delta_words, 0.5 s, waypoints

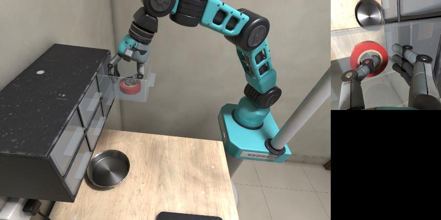R -91 311 450, -36 92 -11, -93 -35 10, 21, tips 0 -19 122, 19 17 123, 0 17 123, -19 17 123. Camera 679, 7 68 73, 100 -10 0

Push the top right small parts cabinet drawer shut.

R right 21 up 73 away 1 tipnear 2 cw 1 tipleft 12 close 1t500501500i500500500m500500500r500500500
